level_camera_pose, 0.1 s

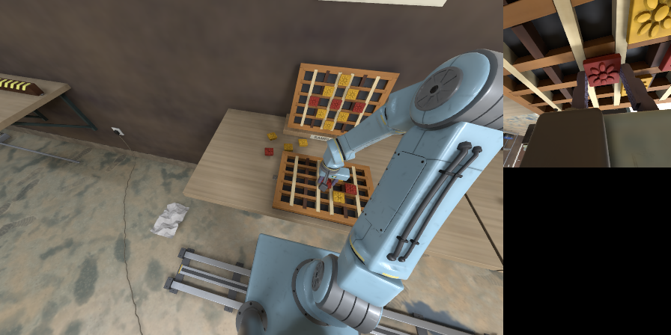R 296 607 372, 1 100 -1, 97 -1 -25, 43. Base. Camera 656, 0 81 59, 100 0 0
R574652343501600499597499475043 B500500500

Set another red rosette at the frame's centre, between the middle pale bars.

R574653343501600499597498475033
